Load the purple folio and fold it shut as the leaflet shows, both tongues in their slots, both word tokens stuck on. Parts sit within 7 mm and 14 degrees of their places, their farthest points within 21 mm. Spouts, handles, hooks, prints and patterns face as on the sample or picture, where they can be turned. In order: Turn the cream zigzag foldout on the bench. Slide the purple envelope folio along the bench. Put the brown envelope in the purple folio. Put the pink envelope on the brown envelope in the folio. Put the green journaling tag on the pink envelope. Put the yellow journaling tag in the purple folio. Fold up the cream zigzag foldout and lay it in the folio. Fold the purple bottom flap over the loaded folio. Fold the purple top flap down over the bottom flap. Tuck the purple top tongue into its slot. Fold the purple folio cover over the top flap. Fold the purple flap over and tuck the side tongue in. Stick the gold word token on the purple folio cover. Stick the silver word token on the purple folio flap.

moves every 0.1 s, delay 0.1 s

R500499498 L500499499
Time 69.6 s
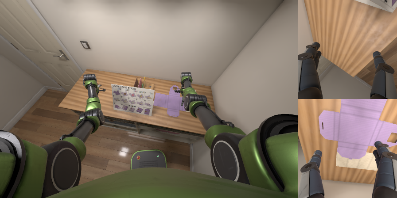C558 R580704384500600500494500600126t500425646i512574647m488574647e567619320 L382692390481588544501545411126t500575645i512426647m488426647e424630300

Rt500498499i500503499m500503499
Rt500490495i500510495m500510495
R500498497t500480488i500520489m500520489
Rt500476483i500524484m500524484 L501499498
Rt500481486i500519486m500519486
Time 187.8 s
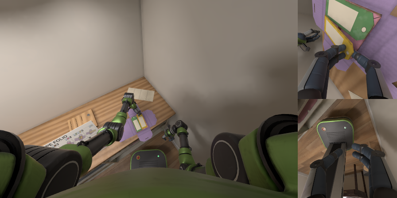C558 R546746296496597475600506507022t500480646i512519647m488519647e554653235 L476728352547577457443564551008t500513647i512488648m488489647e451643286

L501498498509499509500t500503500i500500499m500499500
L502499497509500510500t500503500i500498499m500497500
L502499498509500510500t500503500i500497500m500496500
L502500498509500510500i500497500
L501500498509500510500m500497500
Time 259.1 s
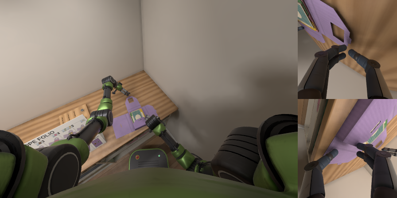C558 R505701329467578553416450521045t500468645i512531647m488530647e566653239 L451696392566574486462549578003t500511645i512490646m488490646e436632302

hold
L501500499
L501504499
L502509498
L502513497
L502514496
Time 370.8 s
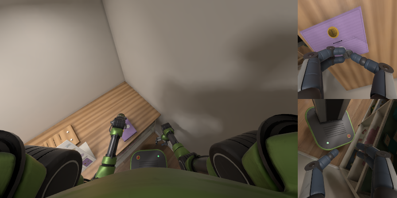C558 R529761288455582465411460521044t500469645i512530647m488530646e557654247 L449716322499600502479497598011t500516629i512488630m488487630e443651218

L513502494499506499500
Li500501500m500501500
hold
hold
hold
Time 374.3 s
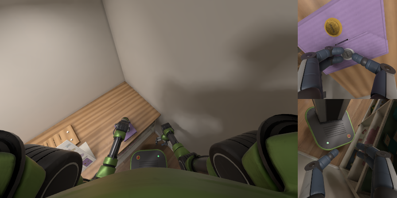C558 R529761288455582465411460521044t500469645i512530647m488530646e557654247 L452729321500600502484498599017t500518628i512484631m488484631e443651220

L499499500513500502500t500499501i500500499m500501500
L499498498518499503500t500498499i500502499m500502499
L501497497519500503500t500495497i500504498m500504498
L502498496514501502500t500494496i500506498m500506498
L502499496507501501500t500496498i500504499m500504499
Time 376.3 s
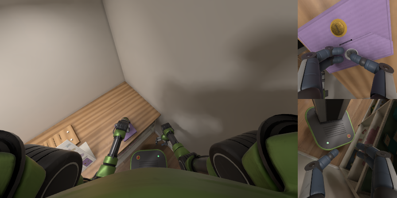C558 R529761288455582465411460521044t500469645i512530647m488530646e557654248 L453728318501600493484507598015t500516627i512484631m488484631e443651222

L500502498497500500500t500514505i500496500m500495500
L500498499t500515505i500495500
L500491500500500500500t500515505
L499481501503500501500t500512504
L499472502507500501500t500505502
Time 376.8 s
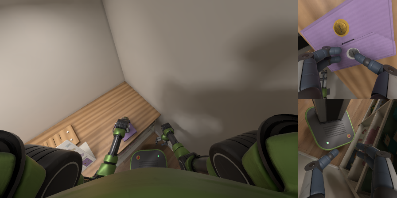C558 R529761288454582465411460521044t500469645i512530647m488530646e557654248 L453727318502600490484510598031t500527630i512479631m488479631e443651222

L500469501508500501500t500494499
L500472500508500501500t500491498
L500480500506500501500
L500489500
L500495501t500498499
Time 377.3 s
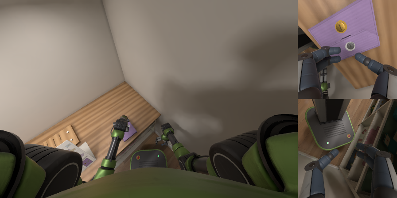C558 R529761288455582465411460521044t500469645i512530647m488530646e557654248 L453715319500600501484499599029t500524630i512478631m488478631e442650216

hold
hold
hold
hold
L503491495
L506481492
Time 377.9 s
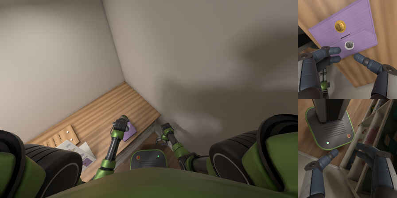C558 R529761288455582465411460521044t500469645i512530647m488530646e557654247 L453715319500600501484499599028t500523630i512478631m488478631e442650216

L510472489
L511468487
L510470488
L508476490
L505485493
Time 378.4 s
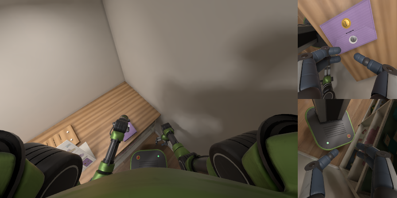C558 R529761288455582465411460521044t500469645i512530647m488530646e557654247 L457703315500600502484498599028t500523630i512478631m488478631e438648212

L503491496
hold
hold
hold
hold
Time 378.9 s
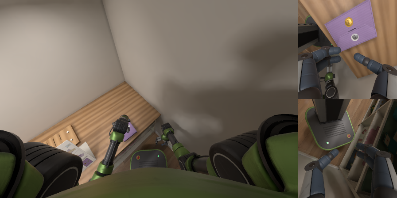C558 R529761288455582465411460521044t500469645i512530647m488530646e557654247 L458700313500600502484498599028t500523630i512478631m488478631e438648212

hold
hold
hold
hold
hold
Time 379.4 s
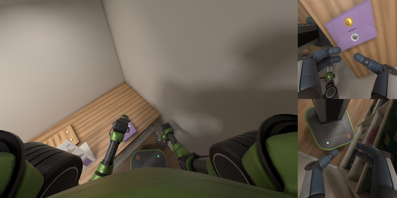C558 R529761288455582465411460521044t500469645i512530647m488530646e557654247 L458700313500600501484499599028t500523630i512478631m488478631e438648212

hold
hold
hold
hold
hold
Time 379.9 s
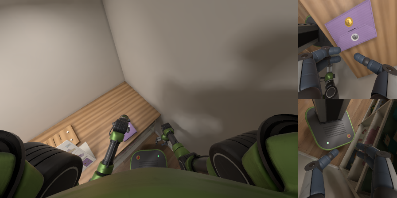C558 R529761288455582465411460521044t500469645i512530647m488530646e557654247 L458700313500600501484499599028t500523630i512478631m488478631e438648212

done
